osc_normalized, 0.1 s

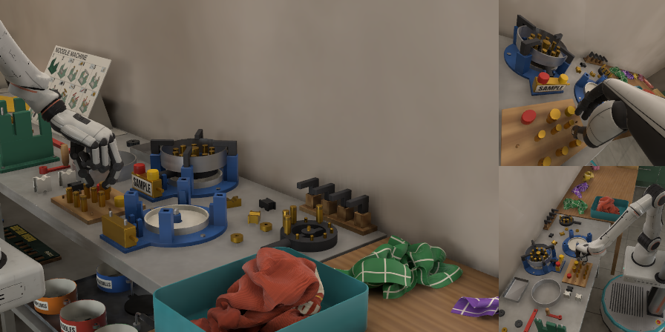R 481 159 887, 4 -4 -100, 64 -77 5, 24, tips 21 43 177, 33 89 178, 9 89 178, -14 57 94, -30 55 85. Base. Camera -455 -1437 1513, 64 70 -31, 74 -68 -1

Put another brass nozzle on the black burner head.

[0.010, 0.007, -0.030, 0.000, 0.000, 0.000, 0.65, 0.000, 0.000, 0.000, 0.000, 0.000, 0.000, 0.000, 0.000, 0.000, 0.000, 0.000, 0.000, 0.000, 0.000, 0.000, 0.000, 0.000, 0.000]
